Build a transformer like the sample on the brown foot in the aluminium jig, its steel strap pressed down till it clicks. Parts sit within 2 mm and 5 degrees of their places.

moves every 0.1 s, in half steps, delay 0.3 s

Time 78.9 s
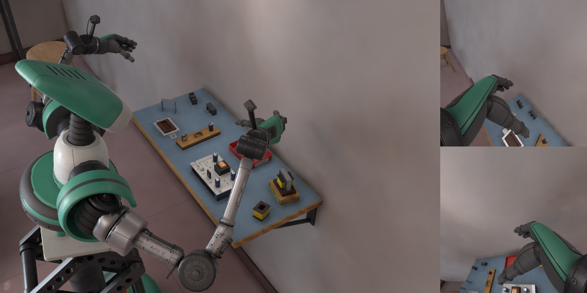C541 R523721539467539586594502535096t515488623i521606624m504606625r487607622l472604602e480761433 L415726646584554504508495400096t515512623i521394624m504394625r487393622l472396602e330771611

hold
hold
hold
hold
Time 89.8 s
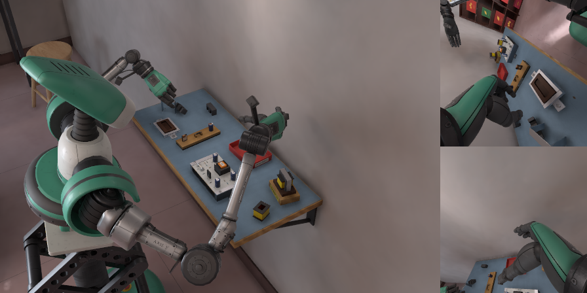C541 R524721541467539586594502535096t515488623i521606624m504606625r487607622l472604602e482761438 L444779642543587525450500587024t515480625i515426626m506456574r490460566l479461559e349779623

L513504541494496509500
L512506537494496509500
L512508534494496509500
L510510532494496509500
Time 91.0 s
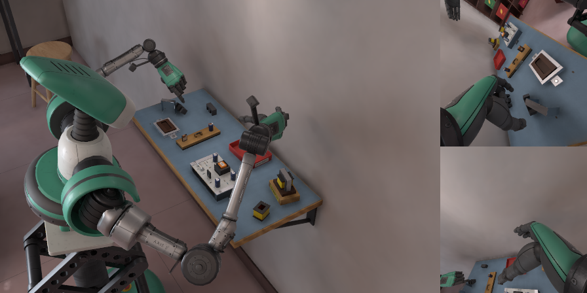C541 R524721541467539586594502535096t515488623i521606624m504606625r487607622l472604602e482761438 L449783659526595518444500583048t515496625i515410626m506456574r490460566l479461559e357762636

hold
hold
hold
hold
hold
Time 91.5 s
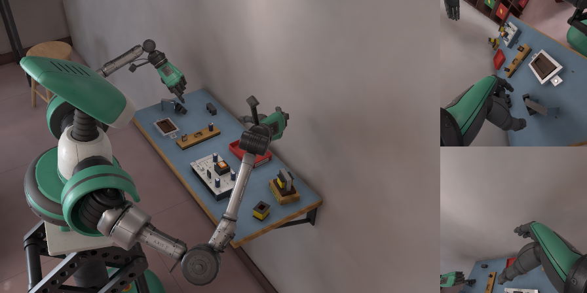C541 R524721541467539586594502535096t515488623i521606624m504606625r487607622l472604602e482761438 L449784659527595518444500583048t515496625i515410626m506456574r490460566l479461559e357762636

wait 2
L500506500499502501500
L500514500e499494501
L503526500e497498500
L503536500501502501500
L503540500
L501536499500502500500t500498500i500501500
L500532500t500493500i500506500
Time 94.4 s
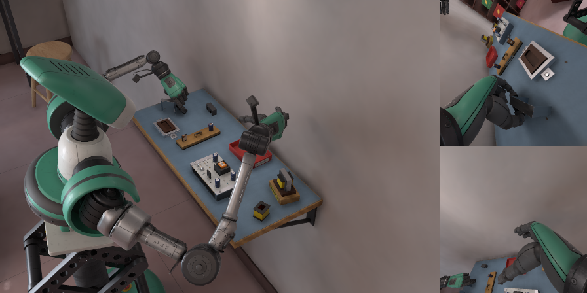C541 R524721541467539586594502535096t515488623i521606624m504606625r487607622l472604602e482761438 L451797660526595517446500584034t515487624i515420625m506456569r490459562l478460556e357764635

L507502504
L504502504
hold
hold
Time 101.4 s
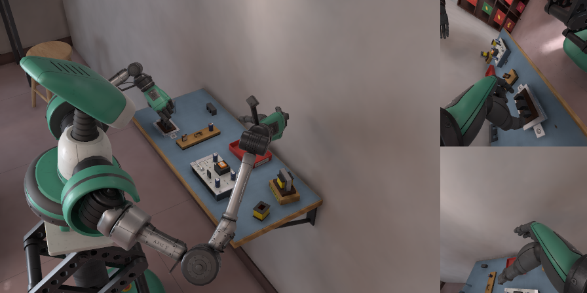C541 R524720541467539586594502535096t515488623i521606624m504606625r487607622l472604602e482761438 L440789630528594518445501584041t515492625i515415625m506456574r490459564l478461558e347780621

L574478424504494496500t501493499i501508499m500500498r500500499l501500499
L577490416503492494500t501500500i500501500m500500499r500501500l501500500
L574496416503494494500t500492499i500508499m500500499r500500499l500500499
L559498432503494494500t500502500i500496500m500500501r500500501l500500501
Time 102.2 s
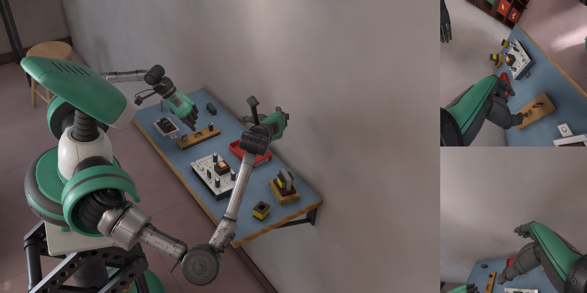C541 R524721541467539586594502535096t515488623i521606624m504606625r487607622l472604602e482761438 L464780605529592525439498579030t515485624i515423625m506457574r490460566l478461559e360755639

L552500442501496496500
L567502423503494497500
L577500410504492496500
L576498406504492496500
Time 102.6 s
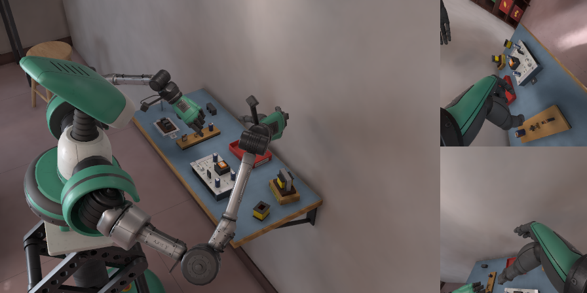C541 R523720541467539586594502535096t515488623i521606624m504606625r487607622l472604602e482761438 L472781596531592526436500577034t515487624i516419625m506457574r490460567l479461560e374760640

L571496405504492496500
L567496406504492496500
L566498405504492493500
L563498405504492493500
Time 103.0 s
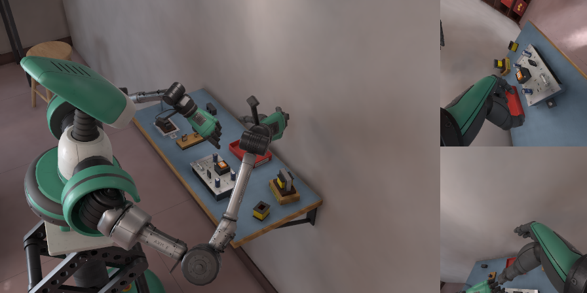C541 R524721541467539586594502535096t515488623i521606624m504606625r487607622l472604602e482761438 L486780580531590529433499574034t515487624i516419625m506457574r490460567l479461560e395772634

L561496403504492496500
L561496403504492496500
L563498402503492494500
L561498403503492494500e570474423
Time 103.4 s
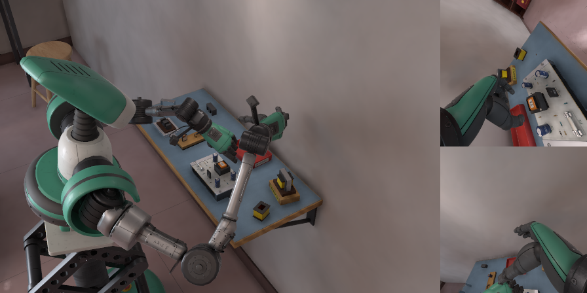C541 R524721541467539586594502535096t515488623i521606624m504606625r487607622l472604602e482761438 L500780560532588534429499570034t515487624i516419625m506457574r490460567l479461560e418775620

L563498405503492494500e564466423
L560500408503492494500
L553506412503494494500
L543512419501494496500e533474429
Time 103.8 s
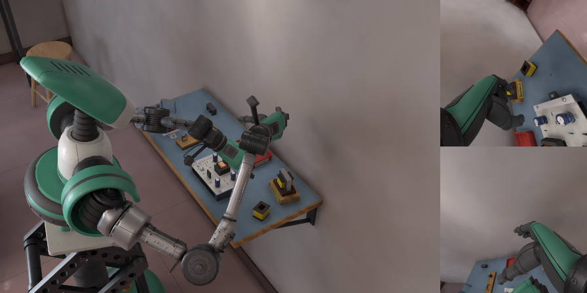C541 R524721541467539586594502535096t515488623i521606624m504606625r487607622l472604602e482761438 L512779540532586539424499566034t515487624i516419625m506457574r490460567l479461560e435772604

L529520439501496496500e524470456
L518524462e515472481
L510524484499498499500e507484499
L503516497e503490506
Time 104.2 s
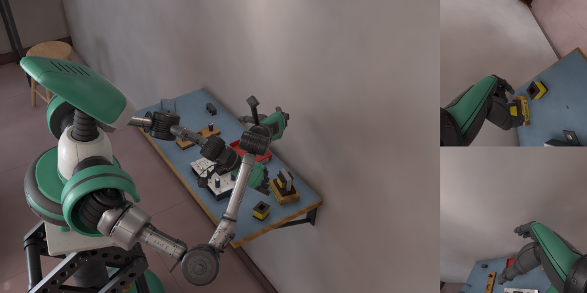C541 R524720541467539586594502535096t515488623i521606624m504606625r487607622l472604602e482760438 L523780521533584543421499561034t515487624i516419625m506457574r490460567l479461560e446764585

L500508503
hold
hold
hold
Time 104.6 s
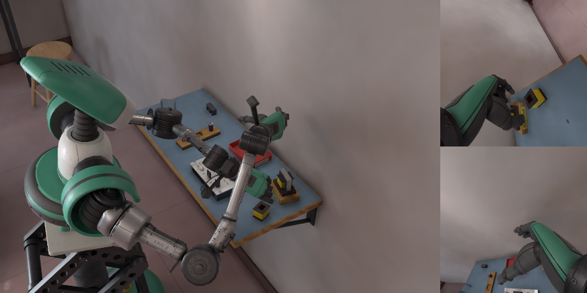C541 R524721541467539586594502535096t515488623i521606624m504606625r487607622l472604602e482761438 L524784519533584543420500561034t515487624i516419625m506457574r490460567l479461560e448761584

L500500500
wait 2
L499506496e501496501
L499516493e501494501
L499532493500498500500e503490503
L499542493t500497500i500503500e503488503
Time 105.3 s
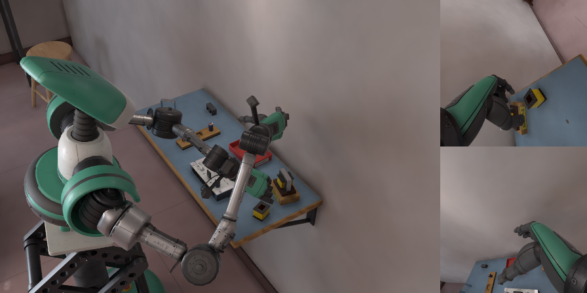C541 R524721541467539586594502535096t515488623i521606624m504606625r487607622l472604602e482761438 L524784519533584543421500561034t515487624i516419625m506457574r490460567l479461560e447761585

L500542494t500491500i500508500e503488503
L500534497t500488500i500512500e501486504
L500524500t500489500i500511500e501490504
L499514499
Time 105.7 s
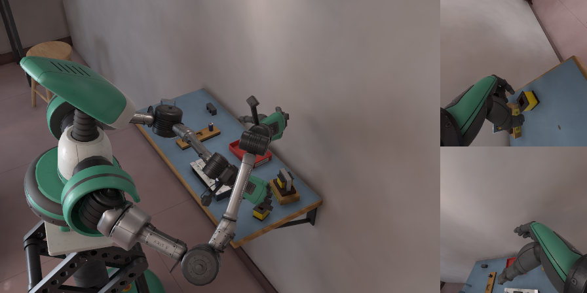C541 R524721541467539586594502535096t515488623i521606624m504606625r487607622l472604602e482761438 L524792517532584543420500560030t515484624i516422625m506457574r490460567l479461560e448759585

Lt500498499i500503499m500500499r500500499l500500499
L500500500t501490497i501511497m500500497r500500497l501500497
Lt502483495i502517495
Lm500500497r500500497l501499497
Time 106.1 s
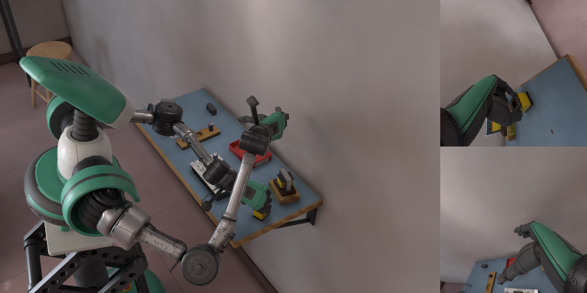C541 R524721541467539586594502535096t515488623i521606624m504606625r487607622l472604602e482761438 L524796517532584543420500560020t515477624i515429625m506457574r490460566l478461560e448758586

Lt502481495i502518495m500500497r500500497l501499497
Lm500500497
Lt502482496m500500497r500500497l500500498
Lm500500497l500500498
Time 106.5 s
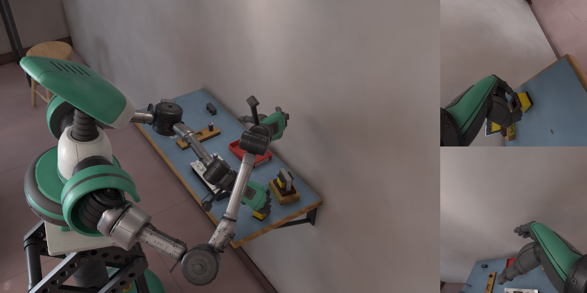C541 R524721541467539586594502535096t515488623i521606624m504606625r487607622l472604602e482761438 L524796517532584543420500560018t515476624i515430625m506456570r490460562l479460556e448758586

Lm500500497r500499497l500500498
L497492500
L499484501m500500497r500499497l500499498
L501466504
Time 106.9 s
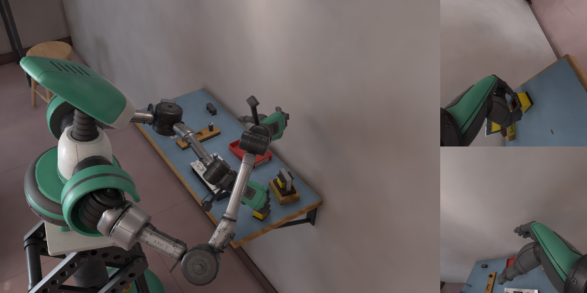C541 R524721541467539586594502535096t515488623i521606624m504606625r487607622l472604602e482761438 L524796517532584543420500560018t515476624i514430625m506456566r490460559l479460553e448758586

L504448513
L507430530t500482495m500499499r500499499l500499499
L509420548500502500500
L503428571500504500500
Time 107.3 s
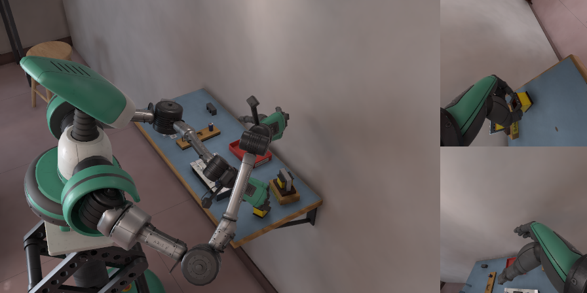C541 R524721541467539586594502535096t515488623i521606624m504606625r487607622l472604602e482761438 L524790518532584543420500560018t516476624i514430625m506456563r490459557l478459551e449755587

L492446585500506500500e477480575
L475470599500508500500e463492592
L461484605500510500500e447502599
L454496609500510503500e434508601
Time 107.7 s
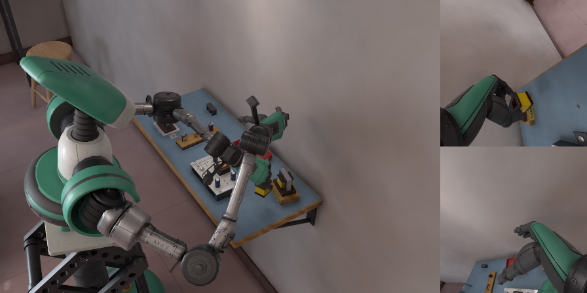C541 R524721541467539586594502535096t515488623i521606624m504606625r487607622l472604602e482761438 L525777529533584542421500562019t515476624i514430625m506455563r490458556l478459551e448751593

L453496611500508503500
L451500612500508500500
L453498611500510500500
L451500612501510501500
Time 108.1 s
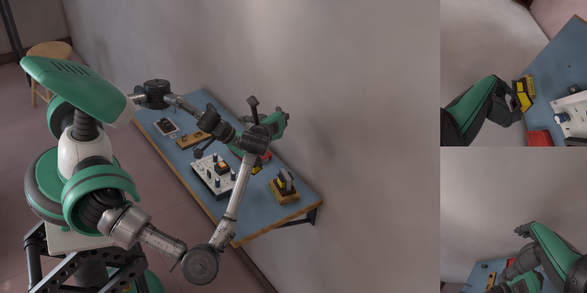C541 R524720541467539586594502535096t515488623i521606624m504606625r487607622l472604602e482760438 L518774550536584540426500567019t515476624i514430625m506455563r490458556l478459551e438751613

L449500609501508501500
L440500604500508503500
L431498595499508501500e384480552
L420496587500508500500e376472543
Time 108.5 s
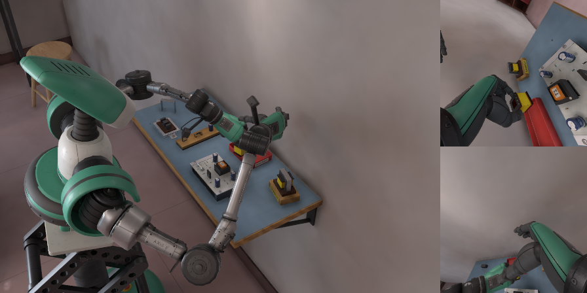C541 R524721541467539586594502535096t515488623i521606624m504606625r487607622l472604602e482761438 L507774576540584537431500573019t515476624i514430625m506455563r490458556l478459551e414752633

L412496581500508500500
L407496580501508501500
L407496580501508501500
L406496579499508501500
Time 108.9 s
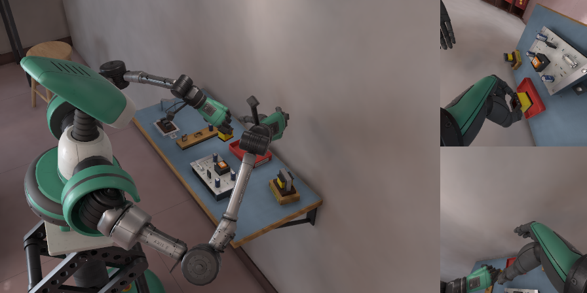C541 R524721541467539586594502535096t515488623i521606624m504606625r487607622l472604602e482761438 L493774592542584535435500576019t515476624i514430625m506455563r490458556l478459551e395749641

L406496579499508501500
L406496579501508501500
L407498577501508501500
L407502574499508501500e398462444
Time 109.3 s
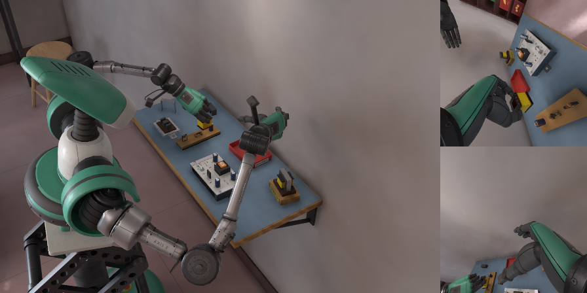C541 R524721541467539586594502535096t515488623i521606624m504606625r487607622l472604602e482761438 L472773610544584532440500580019t515476624i514430625m506455563r490458556l478459551e359737641

L407504569499508501500e410478443
L410514554499506501500e422490443
L413524540500506503500
L429530526
